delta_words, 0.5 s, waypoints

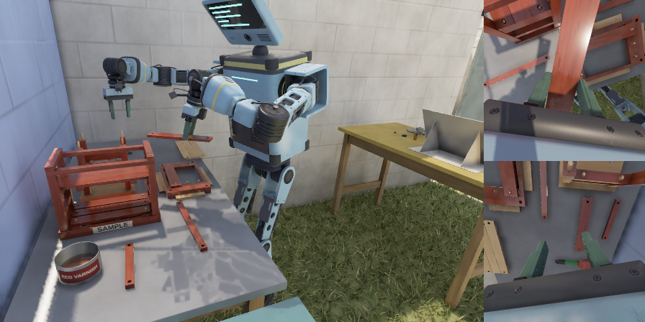R -529 300 1242, 0 100 -1, -77 -1 -63, 56. L -190 310 1016, -25 97 3, 17 1 99, 42. Base. Camera 1402, 1 37 93, 100 -4 0

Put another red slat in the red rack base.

R right 0 L right 2 down 95 away 90 cw 33 close 10
